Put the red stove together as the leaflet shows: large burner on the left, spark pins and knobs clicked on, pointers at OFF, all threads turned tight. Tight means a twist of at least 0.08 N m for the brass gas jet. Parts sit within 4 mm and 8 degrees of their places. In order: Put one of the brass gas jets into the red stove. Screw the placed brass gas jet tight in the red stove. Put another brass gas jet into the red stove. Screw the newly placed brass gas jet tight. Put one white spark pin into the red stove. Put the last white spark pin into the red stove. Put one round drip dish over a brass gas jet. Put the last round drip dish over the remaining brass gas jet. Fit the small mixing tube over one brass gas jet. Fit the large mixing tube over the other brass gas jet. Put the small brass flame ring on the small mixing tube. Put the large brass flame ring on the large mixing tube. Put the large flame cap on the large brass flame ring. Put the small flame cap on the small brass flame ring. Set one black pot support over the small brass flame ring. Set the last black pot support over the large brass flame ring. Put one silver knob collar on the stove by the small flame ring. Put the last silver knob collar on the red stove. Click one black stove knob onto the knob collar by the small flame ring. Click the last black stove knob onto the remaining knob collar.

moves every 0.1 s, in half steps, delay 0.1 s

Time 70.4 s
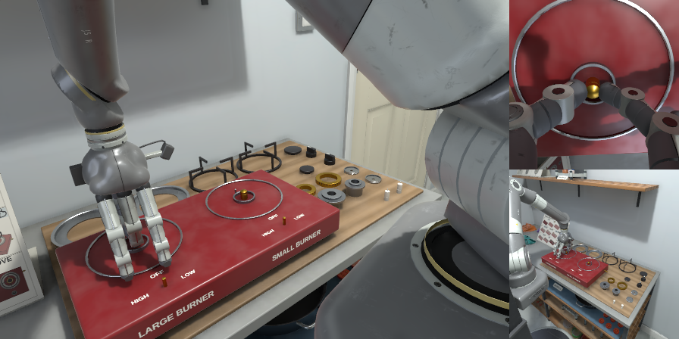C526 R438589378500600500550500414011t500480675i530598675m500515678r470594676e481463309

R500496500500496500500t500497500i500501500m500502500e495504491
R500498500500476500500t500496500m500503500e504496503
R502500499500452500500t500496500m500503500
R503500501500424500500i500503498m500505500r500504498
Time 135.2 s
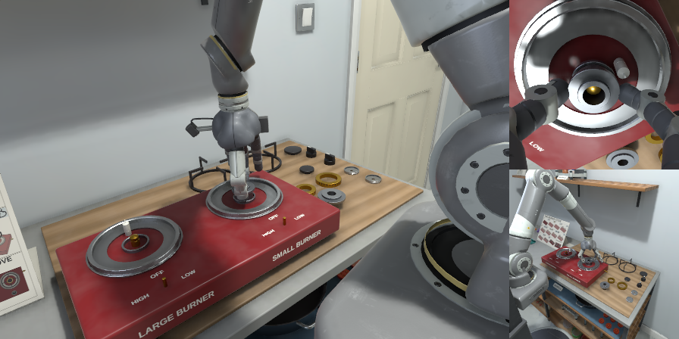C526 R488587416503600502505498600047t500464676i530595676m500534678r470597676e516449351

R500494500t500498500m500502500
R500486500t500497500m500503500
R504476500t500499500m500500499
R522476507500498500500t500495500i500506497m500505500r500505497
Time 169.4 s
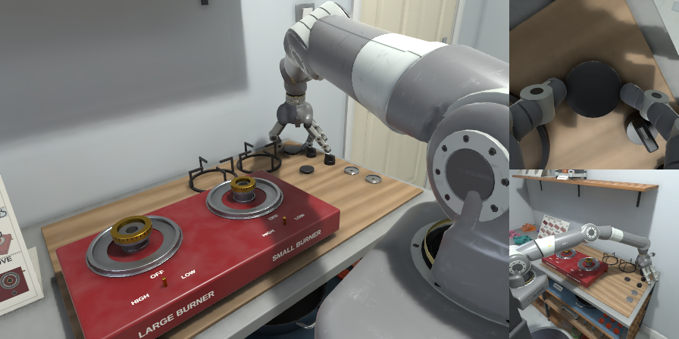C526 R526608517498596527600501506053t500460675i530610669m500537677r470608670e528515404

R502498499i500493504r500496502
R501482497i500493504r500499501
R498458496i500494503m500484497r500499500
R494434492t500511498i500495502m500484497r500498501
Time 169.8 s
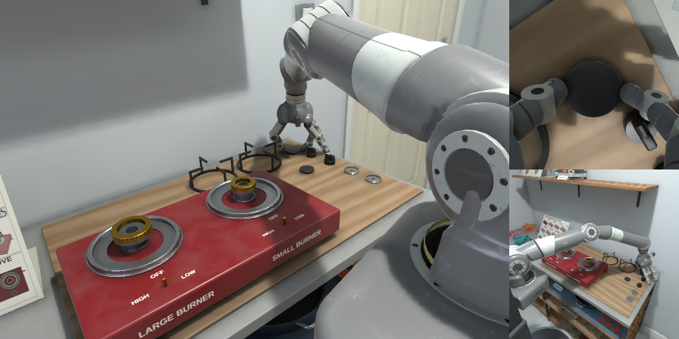C526 R526605517498596526600501505043t500465675i530601673m500531676r470606672e528511403

R488422482499498498500t500498502i500524483m500506503r500519486
R480416467499496498500t500495502i500523485
R477432462m500510503
R488468477i500509493
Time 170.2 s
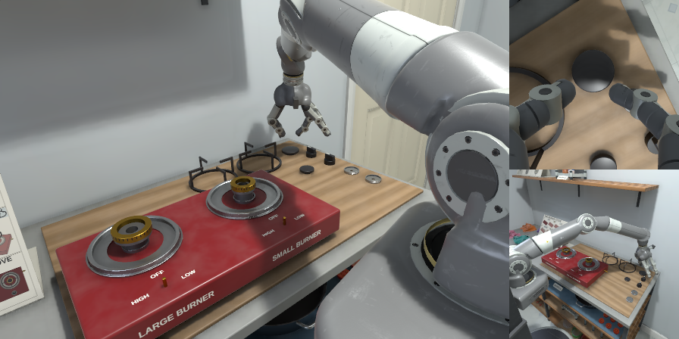C526 R523588512498596527600500507039t500467675i530619662m500530678r470620660e523495397

R497496495
hold
hold
R499484498
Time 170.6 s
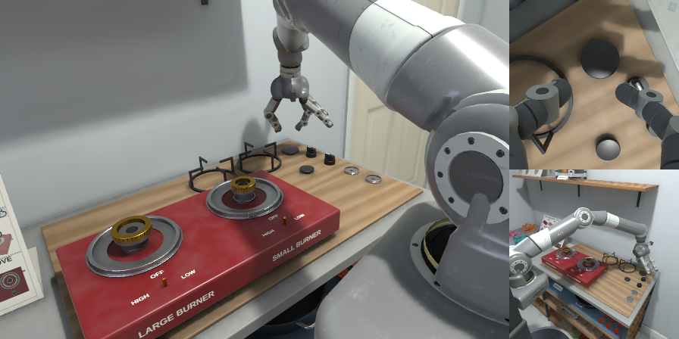C526 R522586510498597526600500507043t500465676i530624658m500532678r470624657e522495397

R502476504t500496500m500504500
R508482523500502500500t500488500m500513500
R514502538t500486500m500514500
R513536532500502500500
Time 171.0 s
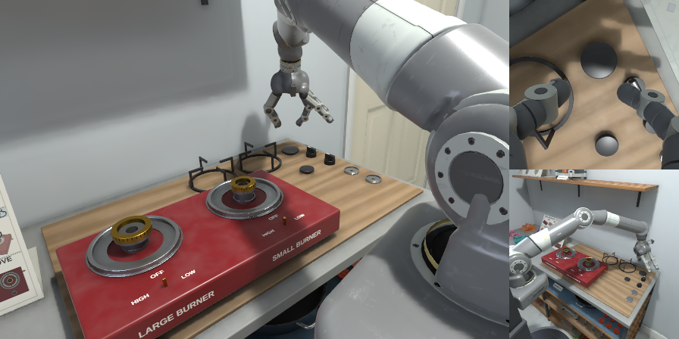C526 R523583513499597526600500506055t500460676i530624658m500539678r470624657e525500399

R507558517
R501556506
R499544503
R500528500
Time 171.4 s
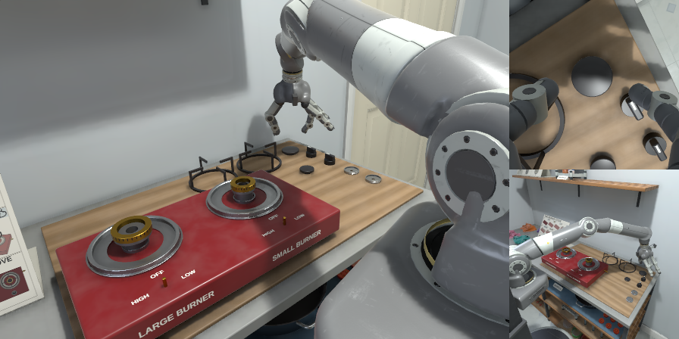C526 R524594517499597526600500506071t500452676i530624658m500546678r470624657e527508402

R500514500
R500506500
hold
hold
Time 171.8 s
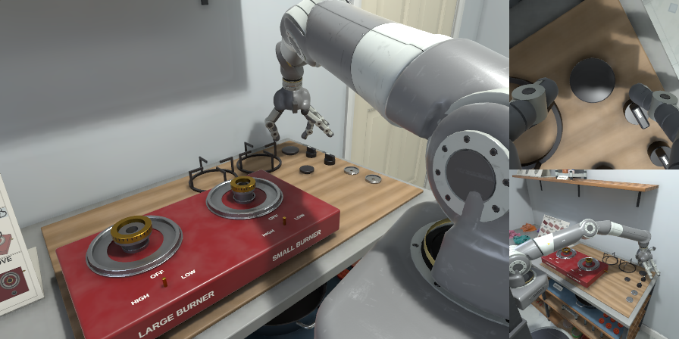C526 R524597517499597526600500506071t500451676i530624658m500546678r470624657e527509403

hold
R500508500
R500520500500502500500
R500536500
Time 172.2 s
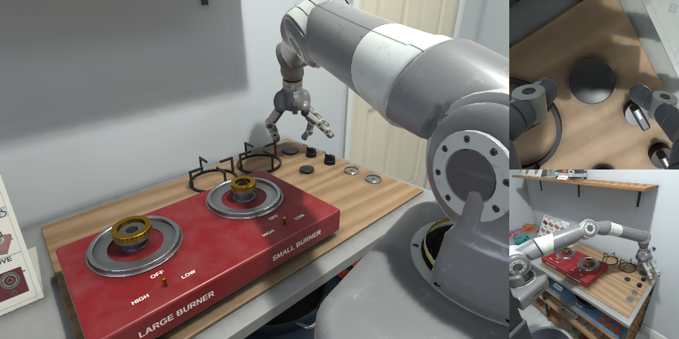C526 R524599517499597526600500505072t500451676i530624658m500546678r470624657e527510403

R500544500
R500540500
R500530500t500503500m500497500
R500518500i500500499m500495500r500499501
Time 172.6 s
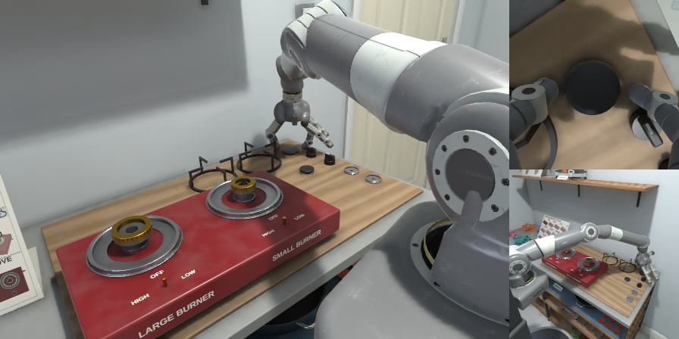C526 R524608517499597526600500505071t500452676i530624658m500546678r470624657e527515404

R500508500i500501499m500497500r500501500
R499508498t500504500i500501499m500494500r500499501
Rt500508499i500499501m500488498r500493506
Rt500512498i500495504m500482497r500491508
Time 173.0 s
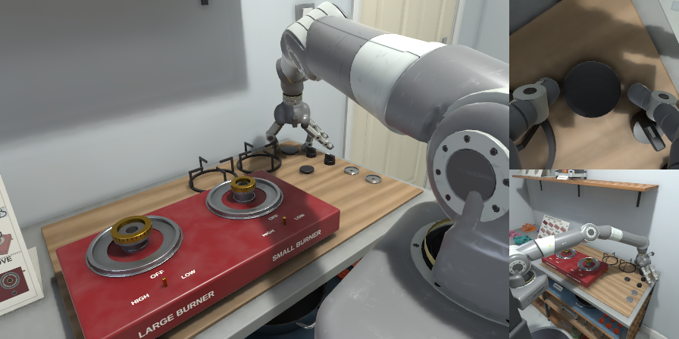C526 R524608517499596527600500505065t500454676i530621660m500542678r470621660e527515404

Rt500513498i500492507m500483497r500492507
Rt500513499i500491507m500487498r500494504
Rt500514499i500492506m500488498r500494504
Ri500494504
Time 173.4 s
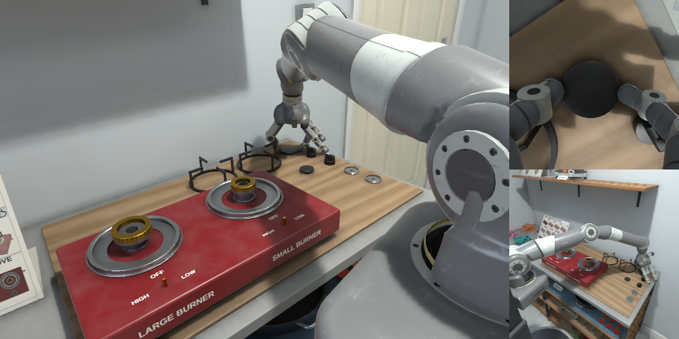C526 R524608517498596526600501505053t500458675i530612668m500534677r470608670e527515404

Rt500513498m500487497
Rm500486497r500502498
R504500500i500501499
R504490500
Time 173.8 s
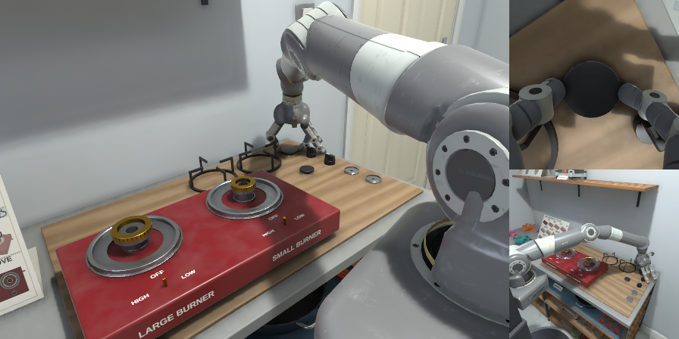C526 R524608517498596526600500505053t500459676i530604673m500535677r470603673e527515404

R499470498
R495448496
R491428487500498500500t500508499i500506496m500493499r500507496
R487416475t500497502i500520486m500510504r500519486
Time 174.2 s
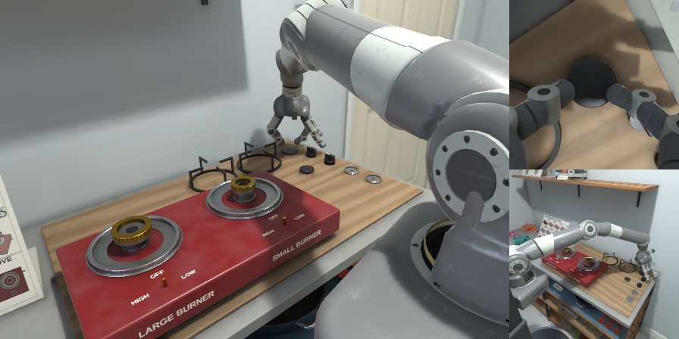C526 R523598516498596526600500505028t500470674i530603674m500521674r470602674e526507402

R476418460500496500500m500511504r500520485
R480452467r500516488
R491486487i500506495
Ri500505496
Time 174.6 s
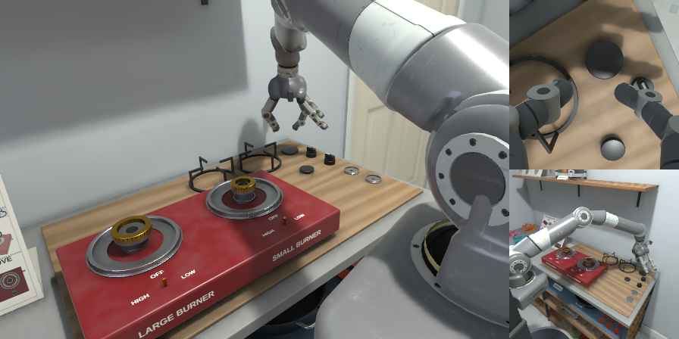C526 R520586510498596527600500507042t500466676i530620661m500532678r470619662e521494396

Ri500505496r500505496
Rr500504496
R499496498r500503497
R500490500i500502498r500503497
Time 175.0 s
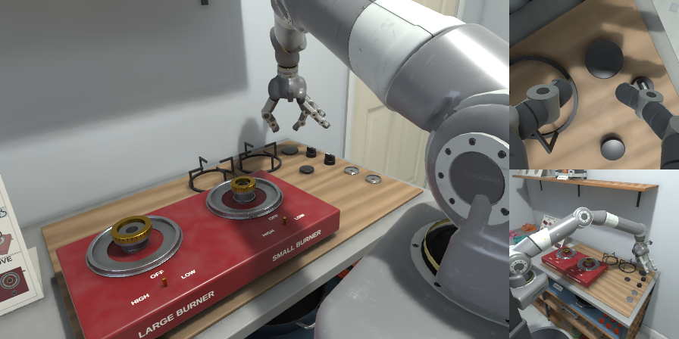C526 R520586510498596526600500507043t500466676i530623659m500532678r470622660e521494396

R502480504t500494500m500506500r500504496
R509474516t500486500m500514500
R514484526500502500500t500486500i500503497
R514518531m500510500r500505496
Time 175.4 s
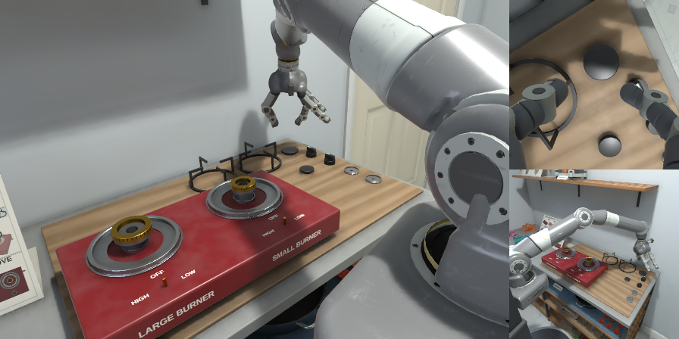C526 R522582513498596526600500506062t500457676i530623659m500542678r470622660e524497398

R511546528500502500500
R508554519r500503497
R505548509
R501538502
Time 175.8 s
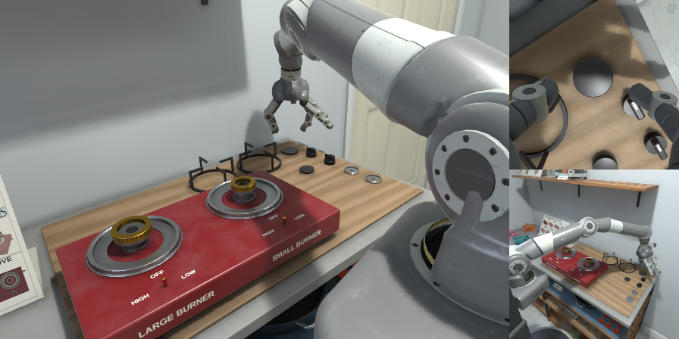C526 R523592517499597526600500506071t500452676i530623659m500546678r470625657e527508402

R500528500
R500516500
R500510500
R500504500
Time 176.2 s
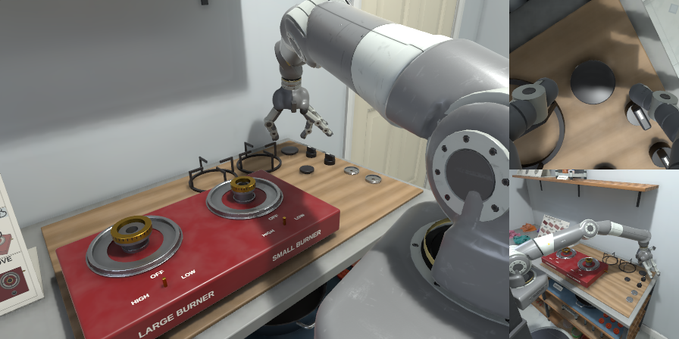C526 R523597518498596526600500506071t500452676i530623659m500546678r470625656e527509403

hold
hold
R502508499
R501522497
R501536497
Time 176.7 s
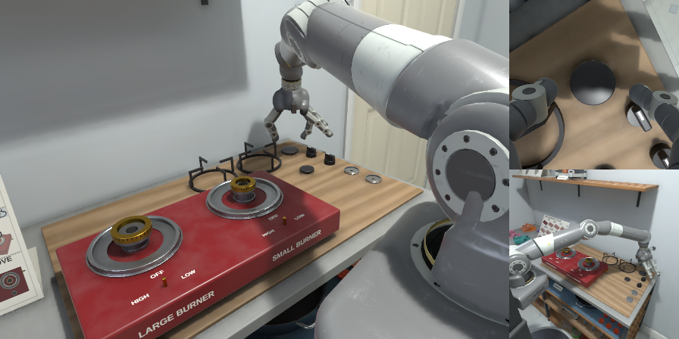C526 R523598517499596526600500506071t500452676i530623659m500546678r470625656e527510403

R501544497500502500500
R501540497
R500530500t500503500i500502498m500497500
R500518500m500495500r500498502
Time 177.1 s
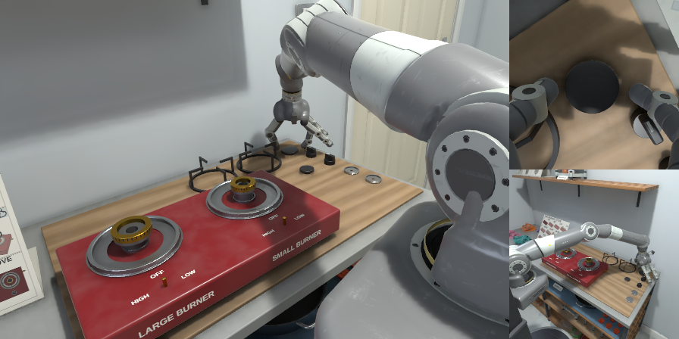C526 R524607517499597526600500505071t500452676i530623659m500546678r470625656e527515404

R500510500m500497500r500500501
Rt500510500m500490500
Rt500512500m500488500
Rt500512500m500488500
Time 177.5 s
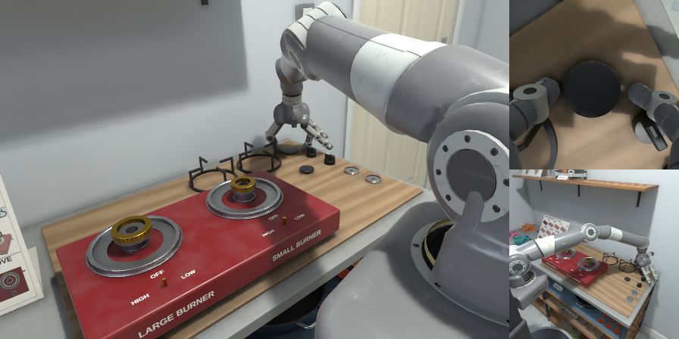C526 R524608517499596527600500505065t500455676i530622660m500543678r470624657e527515404

Rt500504499m500495499
Rt500507499i500499500m500490498r500497502
Rt500511497i500495504m500484496r500493506
Ri500492506r500490508
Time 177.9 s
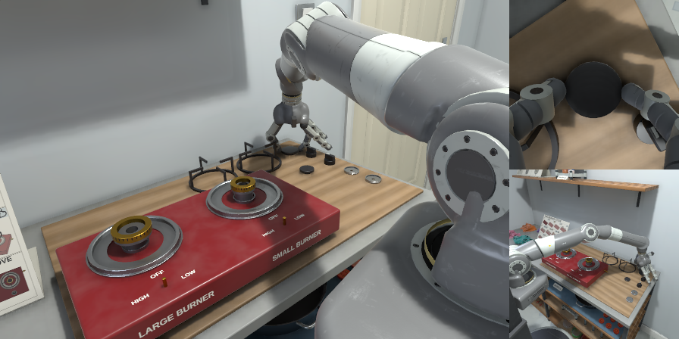C526 R523608517498596527600500505055t500459676i530619662m500537678r470621660e527515404

Rt500513498i500494505m500484497r500492506
Rt500512498i500496503r500494504
Ri500498501r500497502
hold
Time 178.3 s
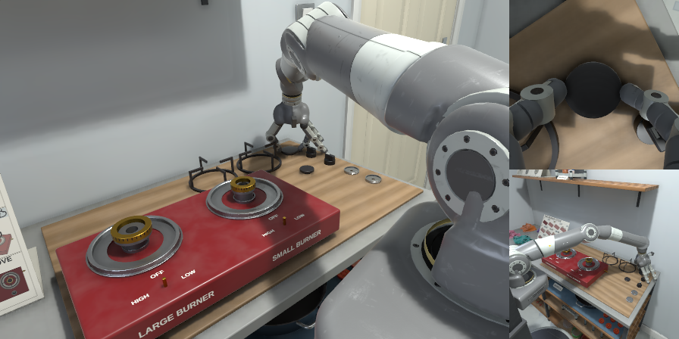C526 R523608517498596527600501505053t500460676i530610669m500536677r470607671e527515404

R502504499
R502498499i500496502r500502499
R501482497i500494503
R501458497
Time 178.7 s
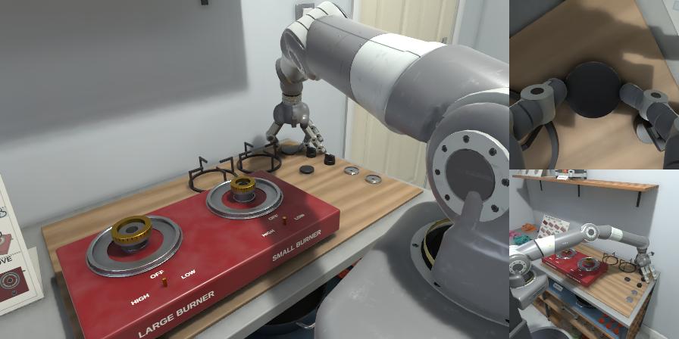C526 R524608517499597526600500505052t500461676i530607671m500536678r470606671e527513403

R495436491500498500500t500512498i500494503m500484496
R488422482t500498501i500521485m500507502r500517486
R479416468500496500500t500495502
R476432463i500520485r500515488
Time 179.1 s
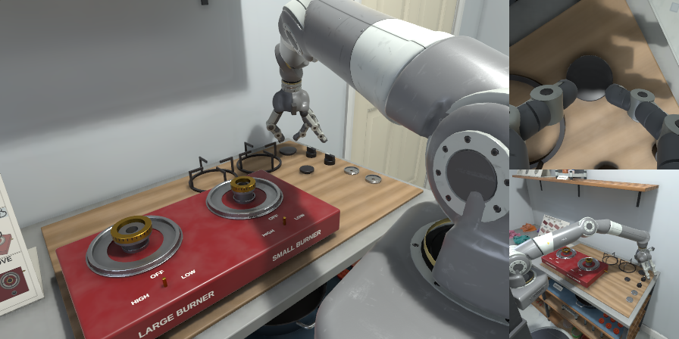C526 R522593514498596527600500506032t500470674i530611668m500525676r470614666e523499399

R485468476
R497496495497500499500
hold
hold
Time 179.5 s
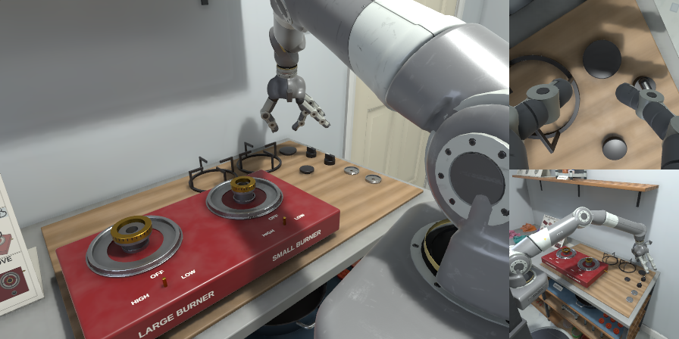C526 R519587510498596526600500507043t500466676i530624657m500532678r470625657e522495396

hold
R500490500
R501482502t500495500m500504500
R505474513500498500500t500487500m500513500
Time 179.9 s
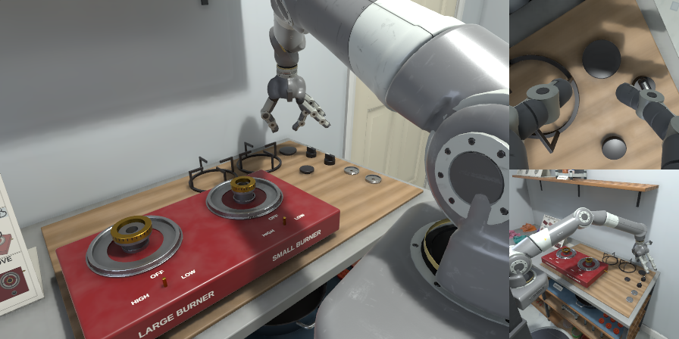C526 R519585510498597526600500507044t500466676i530624657m500532678r470625657e522494396

R509478525500494500500t500486500m500514500
R512512530500492500500
R512544527500490500500m500505500
R508554519500492500500
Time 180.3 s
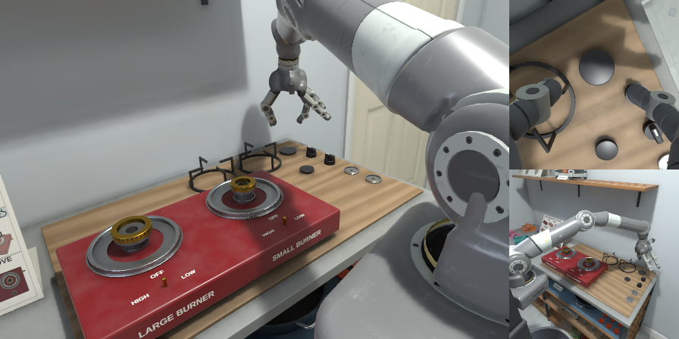C526 R521585515497597526599500512069t500453676i530624657m500546678r470625657e527503401

R502550508
R501540502503498501500
R498530501
R501518502
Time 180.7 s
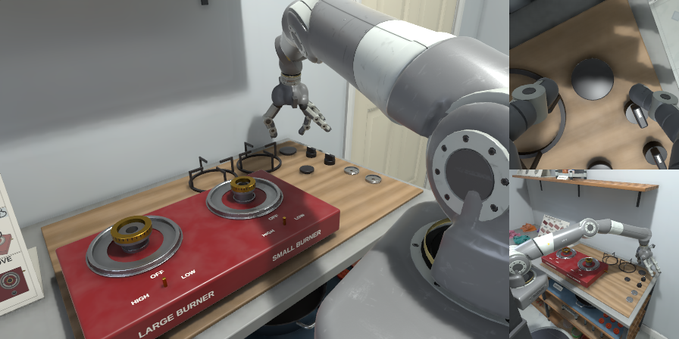C526 R522595517496596526599500515071t500452676i530624657m500546678r470625657e528508403

R500510500500500500500
hold
hold
R500500500
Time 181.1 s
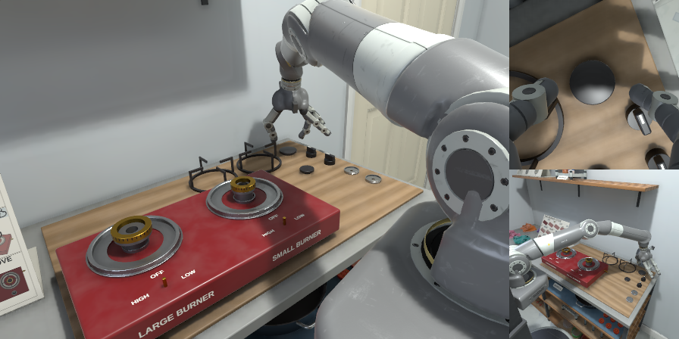C526 R522597517496596526599500515071t500452676i530624657m500546678r470625657e528509403

hold
R500502500
R500510500
R501520497
R501534497
R501544497
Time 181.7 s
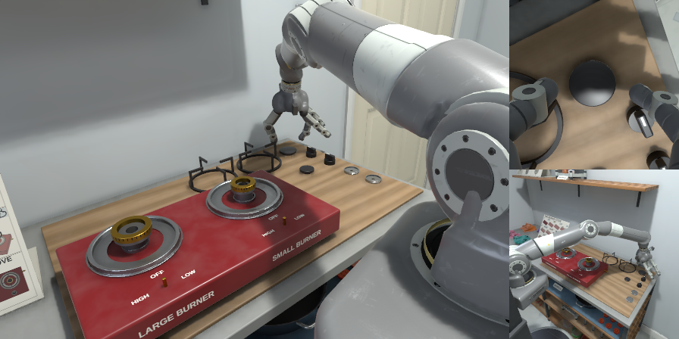C526 R522600517496596526599500515071t500452676i530624657m500546678r470625657e528511403

R500542500
R500532500t500503500m500497500
R499518498i500499501m500495500r500499501
R500508500i500501500m500497500r500499500
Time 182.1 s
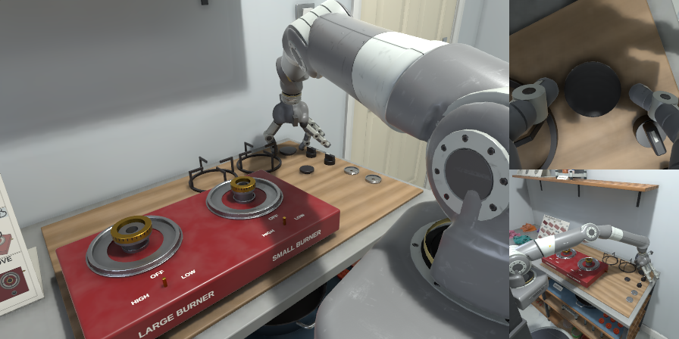C526 R522608517496596526599500515070t500452676i530624657m500546678r470625657e528514404

R500510500t500504500i500499501m500494500
Rt500508499i500495505m500488499r500497503
Rt500512498i500493506m500482497r500495504
Rt500513498i500493506m500483497r500493505
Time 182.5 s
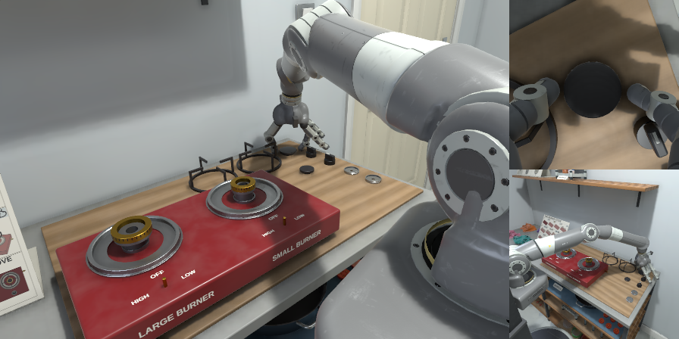C526 R522608517496596526599500515062t500455676i530623659m500540677r470620662e528514404

Rt500514499i500492506m500487498r500492506
Ri500492506m500488498r500492506
Rt500513498i500492506r500492505
Rt500513498i500492505m500487498r500492505
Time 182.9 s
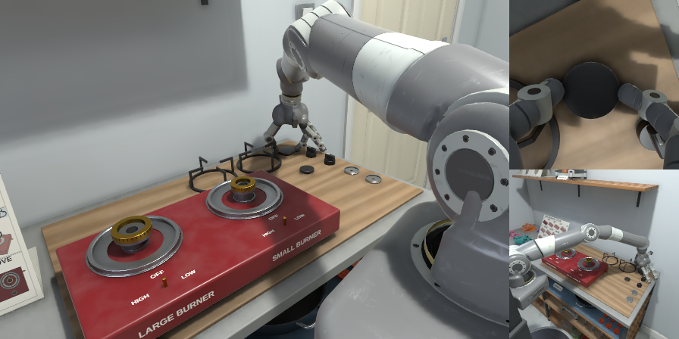C526 R521608517495596526599501515053t500458676i530613666m500535677r470611668e528514404

Rt500513498i500492505m500486497r500495503
R504504500i500493504r500494503
R504498500i500493504
R504482498499498498500
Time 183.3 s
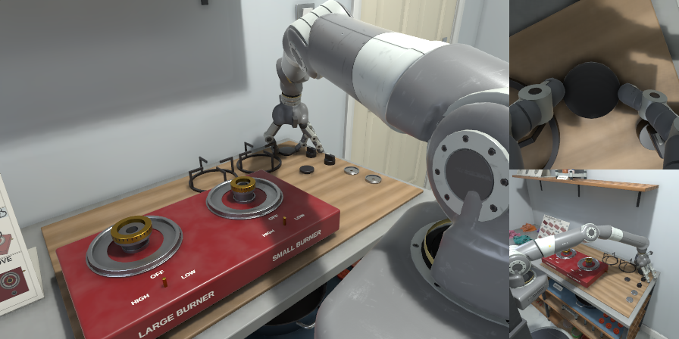C526 R522608517495596526599501515053t500459676i530604672m500535677r470603672e528514404

R501460497i500495503r500495502
R495436491t500511498i500496502m500485497r500495502
R488422482500498500500t500510499m500491499r500495502
R480416467500496500500t500496502i500520486m500510504r500520487
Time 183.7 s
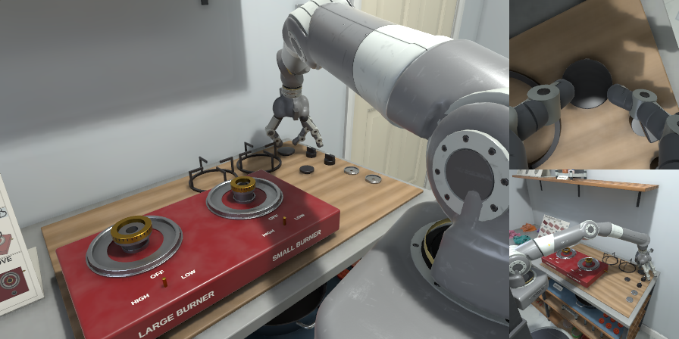C526 R521598516495596526599500516028t500470674i530599675m500521674r470598675e526504401

R480434463499496498500r500522486
R488468477i500519487r500521487
Ri500513490r500511492
Ri500507495m500502500r500507494
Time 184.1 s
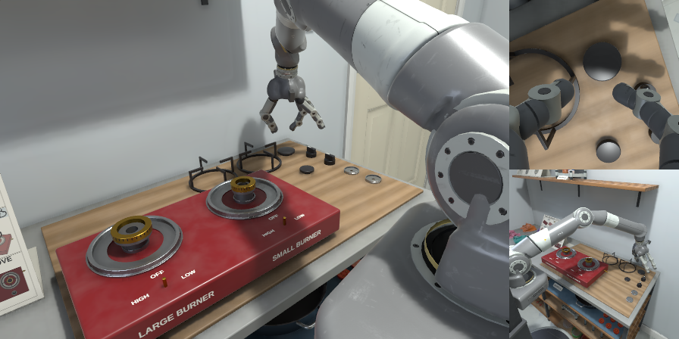C526 R518587510495596526598500519041t500466676i530618662m500531678r470619662e523494397

Ri500505496r500505496
hold
R500496500
R500486500
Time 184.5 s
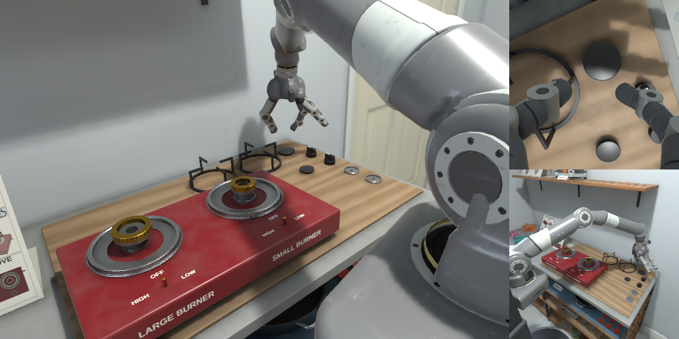C526 R518587510495597526598500519043t500466676i530624657m500532678r470625656e523494397

R501474502500506500500t500494500m500506500
R504474512500522500500t500489500m500511500
R505486522500538500500
R507510526500552500500m500507500
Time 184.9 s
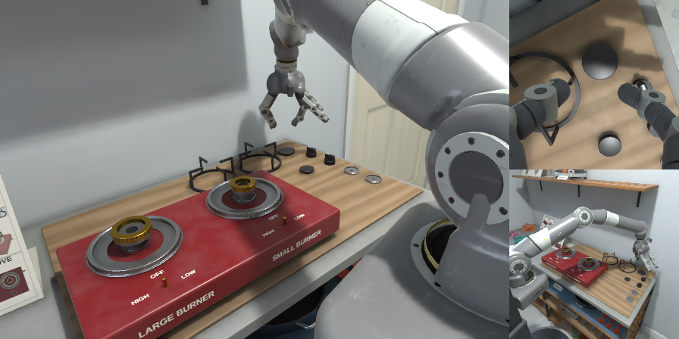C526 R519582512498597526600500507056t500460676i530625657m500539678r470625657e522497397

R505530522500558500500t500496500
R503548514500552500500
R500556509502542499500
R500550504502530499500
